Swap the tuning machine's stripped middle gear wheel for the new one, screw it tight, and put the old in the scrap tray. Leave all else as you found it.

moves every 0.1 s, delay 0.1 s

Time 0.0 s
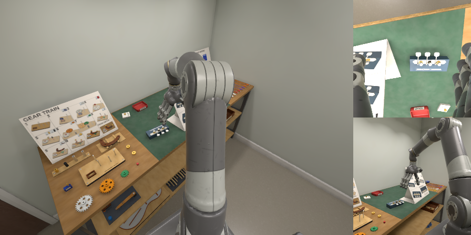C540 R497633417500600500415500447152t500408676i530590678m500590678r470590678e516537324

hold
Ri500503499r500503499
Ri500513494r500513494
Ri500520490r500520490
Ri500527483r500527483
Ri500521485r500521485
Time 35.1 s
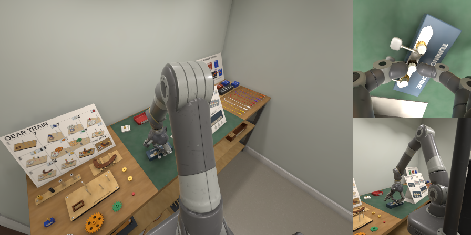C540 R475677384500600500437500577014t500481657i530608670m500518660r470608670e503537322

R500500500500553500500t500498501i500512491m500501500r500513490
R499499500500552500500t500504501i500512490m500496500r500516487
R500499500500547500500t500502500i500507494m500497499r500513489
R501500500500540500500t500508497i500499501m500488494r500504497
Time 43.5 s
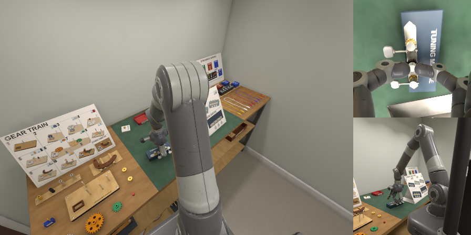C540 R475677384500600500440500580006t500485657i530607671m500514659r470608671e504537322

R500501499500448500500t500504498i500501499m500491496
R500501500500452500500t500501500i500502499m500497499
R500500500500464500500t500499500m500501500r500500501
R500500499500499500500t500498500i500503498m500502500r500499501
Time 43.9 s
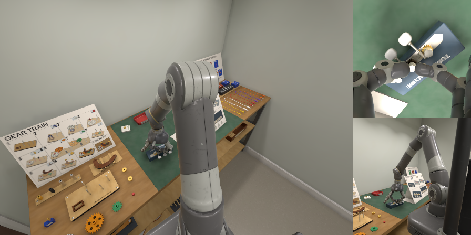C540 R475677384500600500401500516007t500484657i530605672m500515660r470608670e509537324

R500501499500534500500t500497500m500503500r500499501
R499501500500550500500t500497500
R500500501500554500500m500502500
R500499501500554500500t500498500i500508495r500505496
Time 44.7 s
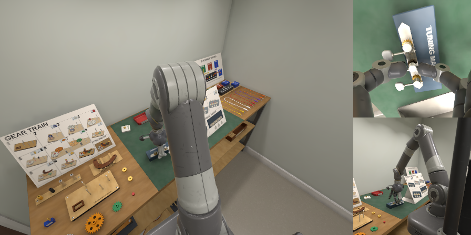C540 R475677384500600500493500600015t500480657i530612668m500519660r470616664e498537320

R500500500500540500500t500508497i500507494m500488494r500503497
R500500499500524500500t500501500i500506495m500497499r500502498
R500500499500505500500t500507497i500502498m500488494r500499501
R500500499500479500500t500512493i500498501m500479488r500493505
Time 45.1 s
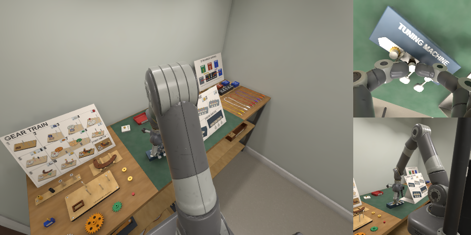C540 R475677384500600500541500591009t500483657i530621661m500515659r470623659e497537319

R500500499500456500500t500513492i500493506m500477486
R500500499500447500500t500512493i500493506m500478487r500492506
R500500499500446500500t500511494i500495504m500481489r500492505
R500500499500446500500t500509495i500495503m500483491r500492505
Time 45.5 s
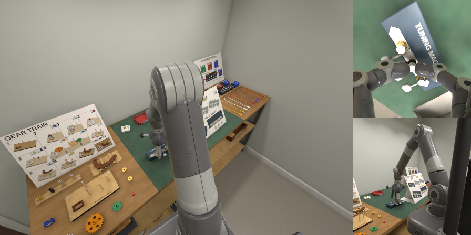C540 R475677384500600500478500597006t500485657i530613667m500514659r470614665e501537321

R500500499500447500500t500508496i500497502m500485492r500492505
R500500499500447500500t500507497i500498501m500487494r500492505
R500500499500447500500t500505498i500497502m500490496r500495503
R500500500500452500500t500502499i500499501m500496498r500501499
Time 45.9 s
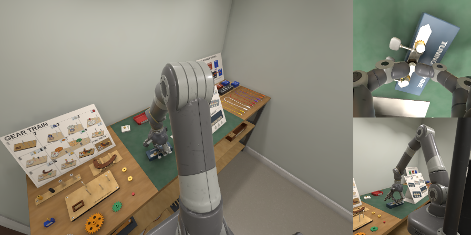C540 R475677384500600500413500549006t500484657i530608670m500514659r470604671e507537323

R500501500500461500500t500499500i500501499m500500499r500505497
R500501500500477500500t500498500m500502500
Rt500497500i500501499m500503500
Ri500506496
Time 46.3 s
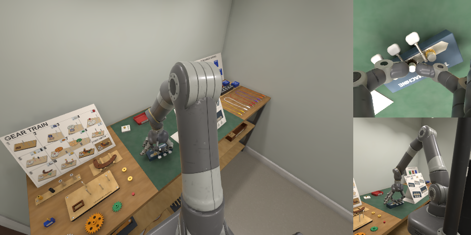C540 R475677384500600500400500502010t500483657i530604673m500516660r470608669e509537324

Rt500498500i500506496
R500500500500504500500
R500499500500522500500t500499500i500505496r500504497
R500499500500542500500t500499500i500510493m500501500r500510493
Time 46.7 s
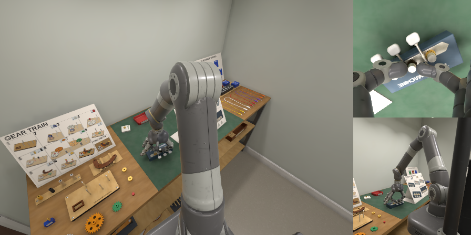C540 R475677384500600500400500510014t500481657i530607671m500518660r470608669e508537324

R500500500500551500500i500509494r500512492
R500500500500553500500t500499501i500515488r500510493
R500500500500553500500t500499501i500509492r500506495
R500500500500553500500i500508493r500504497
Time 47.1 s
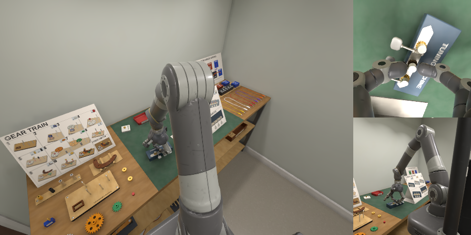C540 R475677384500600500437500577015t500480657i530618663m500519660r470621660e503537322

R500500500500553500500i500505496
R500500500500552500500t500504500m500496500
R500500500500547500500t500505500i500501499m500495500
R500500500500540500500r500502498
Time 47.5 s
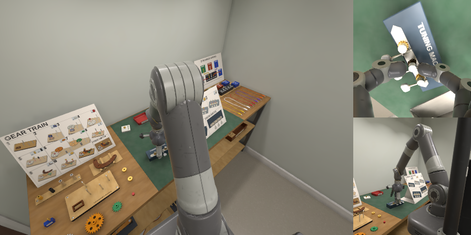C540 R475677384500600500513500599013t500481658i530625657m500517660r470623659e497537320

R500500499500524500500t500503498i500499501m500494497r500501499
R500500499500505500500t500508495i500497502m500486491r500498502
R500500500500479500500t500512492i500494505m500479486r500494505
R500499500500456500500t500510493i500492506m500481488r500491507e514499504
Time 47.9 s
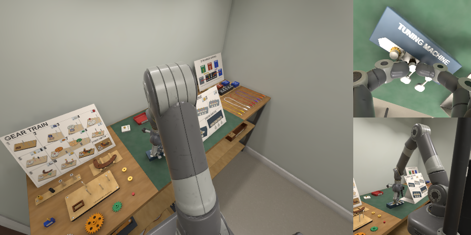C540 R475677384500600499536501593007t500484657i530620661m500514659r470621661e497537320

R500499499501447500500t500511495i500492506m500481490r500491506
R500499500501446500500t500509496i500492506m500483491r500494504
R500499500500447500500i500492505m500484492r500498501
R500499500500447500500t500507496i500492505m500486492
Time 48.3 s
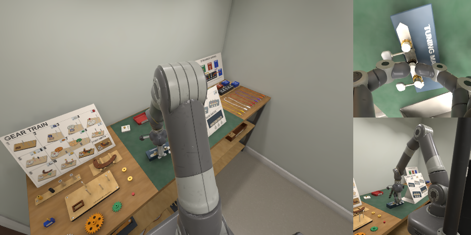C540 R475677384500600500458500591006t500485657i530611668m500514659r470606672e503537322

R499500499500447500500t500506497i500494504m500488494r500503498
R499500499500448500500t500504498i500496502m500491496
R500500500500452500500t500501500i500501500m500497499r500502499
R500500499500464500500t500499500i500503498m500501500r500501500
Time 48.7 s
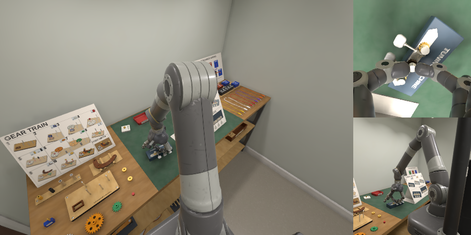C540 R475677384500600500405500531007t500484657i530603673m500514660r470604673e508537324

R500500499500499500500t500498500m500502500
R500500500500535500500t500497499i500504497m500503499
R499500500500550500500i500505497
R500500500500553500500t500497500i500507495m500502500r500503498
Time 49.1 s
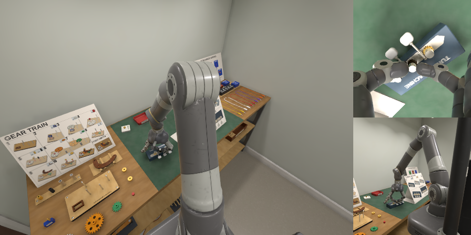C540 R475677384500600500410500545012t500482657i530604673m500517660r470604673e506537323

R500500500500554500500t500498500i500508494r500503498
R500500500500554500500t500499501i500507495r500512492
R500500500500553500500t500499501i500508494r500514490
R500500500500552500500t500504501i500517486m500496500r500516487
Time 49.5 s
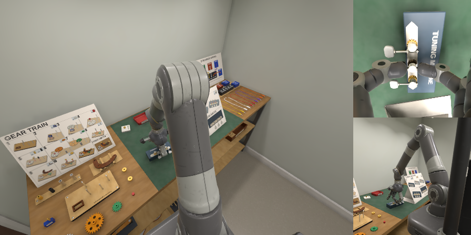C540 R475677384500600500473500596015t500480657i530609670m500518660r470612667e500537321

R500499500500547500500m500495500
R500500500500540500500t500501500i500513489m500499500r500506495
R500500500500524500500t500503498i500507494m500494497r500502498
R500500499500505500500t500508495i500501499m500485491r500498502
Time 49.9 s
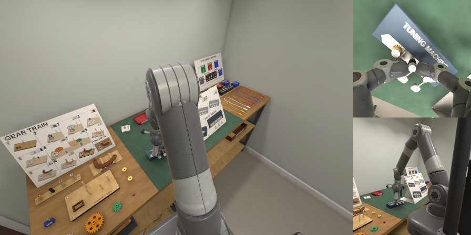C540 R475677384500600500539500592011t500482658i530619662m500516660r470623659e496537319

R500500499500479500500t500513492i500496503m500478486r500493506
R500500499500456500500i500493505r500492506
R500499499500447500500t500512494i500494504m500479488r500492506
R500499499500446500500t500511495i500497502m500481490r500492506
